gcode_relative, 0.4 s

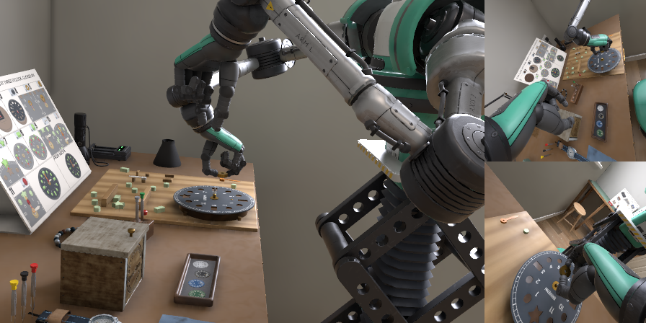R 368 -136 858, 0 2 -100, -96 -29 0, 10, tips 18 29 107, 18 63 108, 7 44 64, -10 41 57, -22 41 52. L 401 231 1062, 0 0 -100, -57 82 0, 13, tips 15 -27 125, 15 -67 126, 7 -44 74, -10 -40 66, -22 -39 60. Base. Camera 386 1011 1206, -5 -97 -26, -99 3 10

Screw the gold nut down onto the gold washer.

T1 G91 G1 X7.3 Y13.0 Z-16.7 A-0.5 B0.2 C13.3 S0.0
T1 M100 (middle) 0.0 0.7 -0.9
T1 M100 (ring) 0.4 1.7 -0.7
T1 M100 (little) -0.6 1.6 -0.6
T2 G91 G1 X0.0 Y0.0 Z0.0 A0.0 B0.0 C0.0 S12.8
